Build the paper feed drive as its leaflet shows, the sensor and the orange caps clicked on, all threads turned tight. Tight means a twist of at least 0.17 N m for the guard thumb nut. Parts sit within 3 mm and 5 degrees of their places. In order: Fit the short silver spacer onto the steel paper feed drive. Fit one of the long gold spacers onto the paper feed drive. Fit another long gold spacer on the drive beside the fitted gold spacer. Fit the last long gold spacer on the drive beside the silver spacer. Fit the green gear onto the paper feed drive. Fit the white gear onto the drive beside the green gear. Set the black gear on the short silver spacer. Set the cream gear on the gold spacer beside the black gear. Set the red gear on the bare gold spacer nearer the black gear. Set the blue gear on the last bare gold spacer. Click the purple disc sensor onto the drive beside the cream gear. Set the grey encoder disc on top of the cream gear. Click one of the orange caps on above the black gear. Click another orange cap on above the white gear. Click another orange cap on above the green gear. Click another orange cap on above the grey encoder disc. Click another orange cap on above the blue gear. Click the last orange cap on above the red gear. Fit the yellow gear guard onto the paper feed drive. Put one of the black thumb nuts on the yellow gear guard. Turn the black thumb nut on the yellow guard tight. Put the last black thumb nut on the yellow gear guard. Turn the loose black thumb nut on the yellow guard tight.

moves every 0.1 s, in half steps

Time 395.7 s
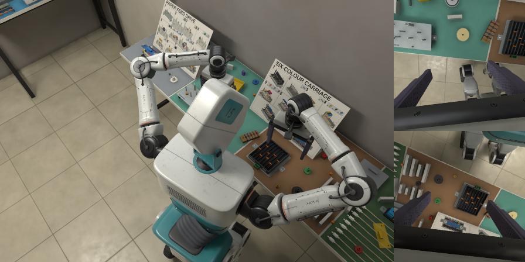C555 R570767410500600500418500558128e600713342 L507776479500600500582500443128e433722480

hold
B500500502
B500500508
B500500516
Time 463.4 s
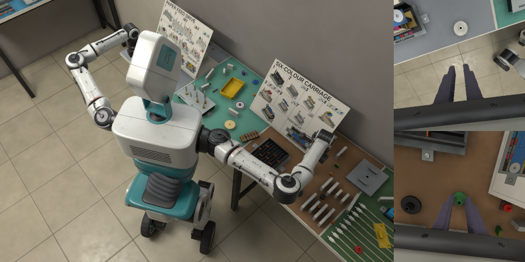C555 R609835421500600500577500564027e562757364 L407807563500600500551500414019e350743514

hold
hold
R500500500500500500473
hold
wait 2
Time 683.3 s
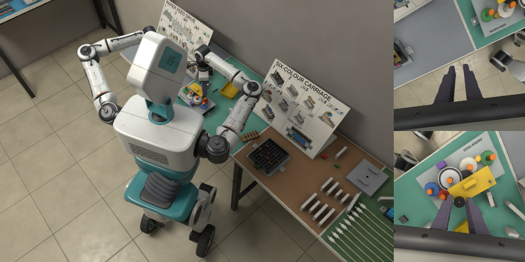C555 R492818532500600500499500600030e543760477 L431807555500600500539500408019e362741524

R500500500500392500500
R500500500500390498500
R502500500500390498500
R500500500500390500500
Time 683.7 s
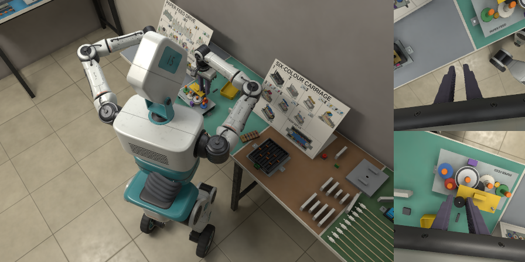C555 R492818531500600500419500558030e543760477 L431807555500600500539500408019e362741524

R500500500500392500500
R500500500500392500500
R500500500500390500500
R500500500500390500500
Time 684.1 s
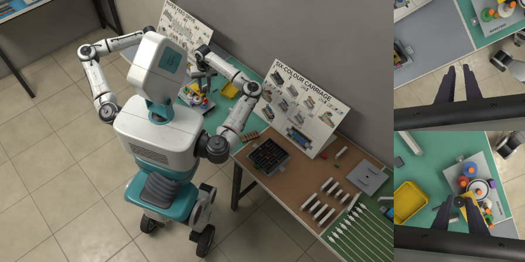C555 R492818531499600500402499479030e543760477 L431807555500600500539500408019e362741524

R500500500500398498500
R500500500500438498500
R500500500502478500500
hold
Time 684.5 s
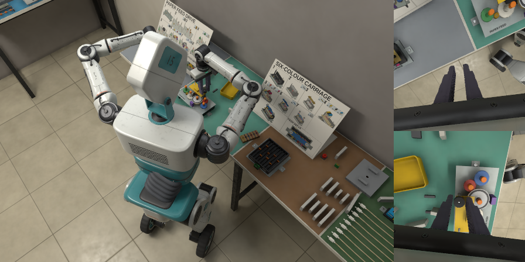C555 R492818531500600500418500443030e543760477 L431807555500600500539500408019e362741524

R500500500500502500470
hold
hold
hold
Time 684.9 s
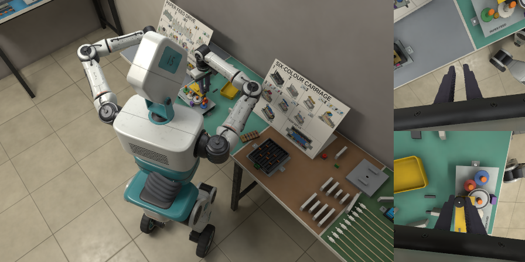C555 R492818532500600500417500444023e543760477 L431807555500600500539500408019e362741524

R500500500500506500500
R500500500500546500500
R500500500500588500500
R500500500500606500500
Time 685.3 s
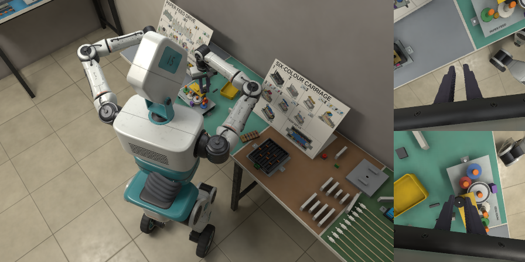C555 R492818532500600500401500485023e543760477 L431807555500600500539500408019e362741524

R500500500500608500500
R500500500500610502500
R500500500500610502500
R500500500500610502500
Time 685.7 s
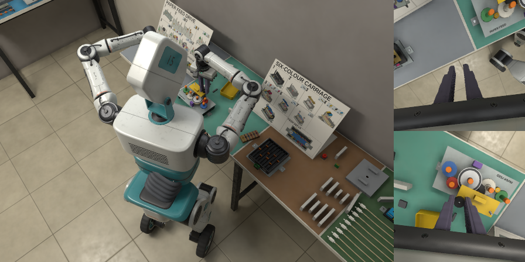C555 R492818532500600500416500555023e543760477 L431807555500600500539500408019e362741524

R500500500500610502500
R500500500500608502500
R500500500500608502500
R500500500500610502500
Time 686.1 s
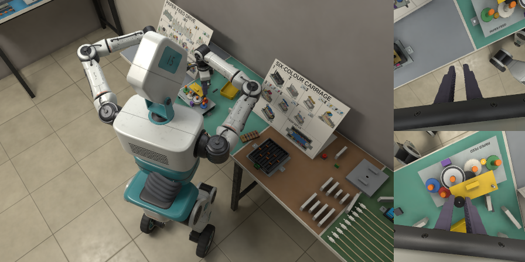C555 R492818532500600500485500599023e542760477 L431807555500600500539500408019e362741524

R500500500500610502500
R500500500500610500500
R500500500500610500500
R500500500500608500500
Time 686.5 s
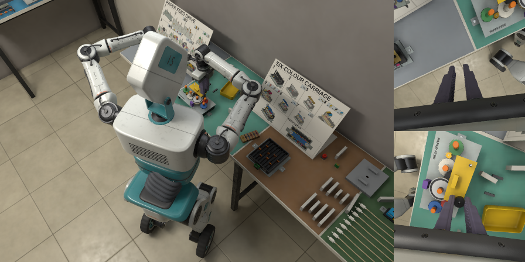C555 R492818532500600500571500570023e542760477 L431807555500600500539500408019e362741524

R500500500500608500500
R500500500500610500500
R500500500500610500500
R500500500500610500500
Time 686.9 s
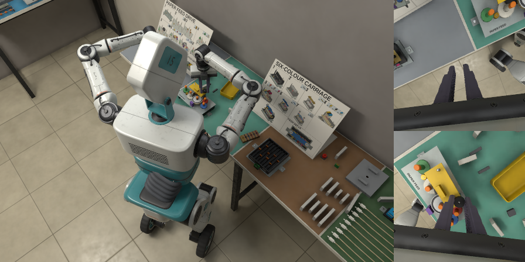C555 R492818532500600500600500494023e543759477 L431807555500600500539500408019e362741524

R500500500500610500500
R500500500500608500500
R500500500500608500500
R500500500500610500500
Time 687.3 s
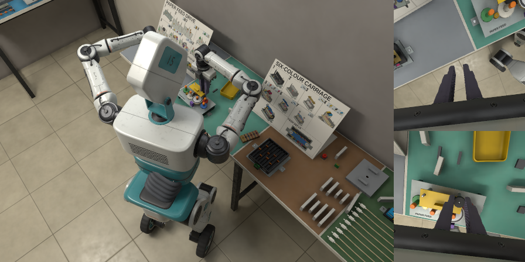C555 R492818532500600500563500422023e543759477 L431807555500600500539500408019e362741524

R500500500500610500500
R500500500500610500500
R500500500500610500500
R500500500500610500500
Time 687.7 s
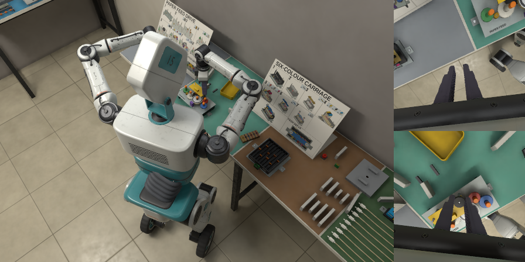C555 R492818532500600500495500400023e543758477 L431807555500600500539500408019e362741524

R500500500500602500500
R500500500500562500500
R500500500500522500500
hold
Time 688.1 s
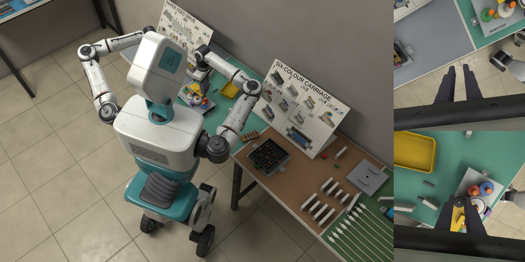C555 R492818532500600500448500415022e543758477 L431807555500600500539500408019e362741524

hold
R500500500500498500510
R500500500500498500507
hold
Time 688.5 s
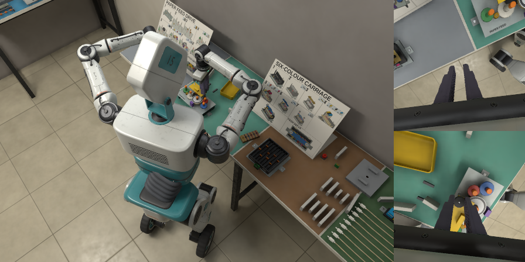C555 R492818532500600500448500414030e543758477 L431807555500600500539500408019e362741524

hold
R500500500500494500500
R500500500500456500500
R500500500500414500500
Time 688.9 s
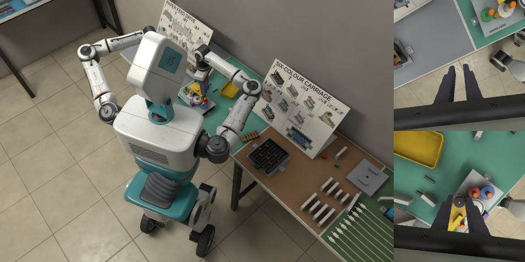C555 R492818532500600500470500405029e543758477 L431807555500600500539500408019e362741524

R500500500500398500500
R500500500500394500500
R500500500500394500500
R500500500502394500500
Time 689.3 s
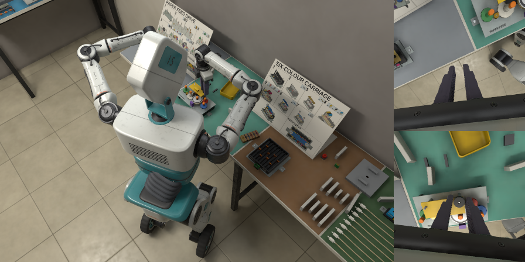C555 R492818532500600500548500412029e543759477 L431807555500600500539500408019e362741524

R500500500502394500500
R500500500500394500500
R500500500500394500500
R500500500500394500500
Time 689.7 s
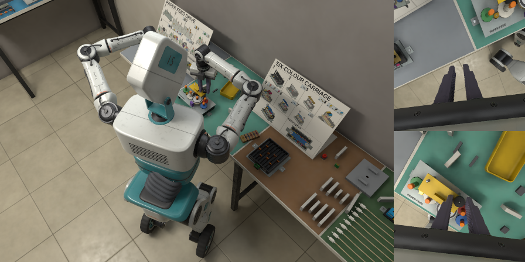C555 R492818532500600500597500475029e543759477 L431807555500600500539500408019e362741524

R500500500500396500500
R500500500500396500500
R500500500500394500500
R500500500500394500500
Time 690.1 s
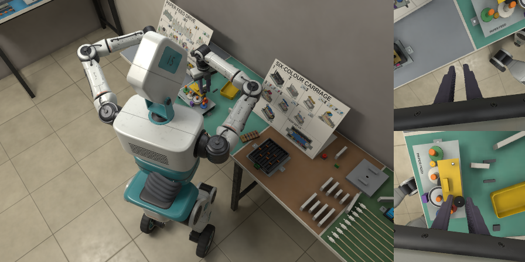C555 R492818532500600500585500552029e543760477 L431807555500600500539500408019e362741524

R500500500500394500500
R500500500500394500500
R500500500500394500500
R500500500502394500500
